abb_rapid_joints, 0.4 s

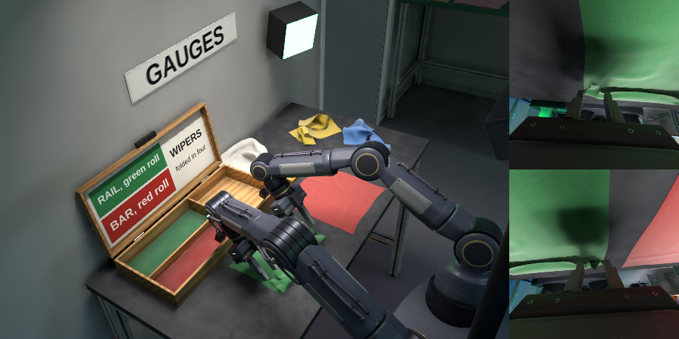R joints -12 67 3 43 -12 114 18, 509 -92 39, -64 -4 -76, 6 -100 0, 34. L joints -12 62 -5 51 -4 109 19, 496 111 40, -64 -4 -76, 6 -100 0, 34. Torso joints 373. Base. Camera -66 760 1068, 53 -59 -62, -78 -63 -7
T_ROB_R: MoveAbsJ [-11.9,67.2,2.8,43.1,-11.5,114.1,17.6], vmax, fine, tool0;
T_ROB_R: g_MoveTo 34.5;
T_ROB_L: MoveAbsJ [-11.9,62.0,-4.9,51.1,-3.8,109.1,19.0], vmax, fine, tool0;
T_ROB_L: g_MoveTo 34.5;
Set_torso [373.0];
Set_base [0.0,0.0,0.0];

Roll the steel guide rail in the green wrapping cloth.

T_ROB_R: MoveAbsJ [-17.4,68.4,-13.3,40.8,-0.2,115.1,11.4], vmax, fine, tool0;
T_ROB_L: MoveAbsJ [-11.9,62.6,-4.9,49.0,-3.8,110.7,18.9], vmax, fine, tool0;
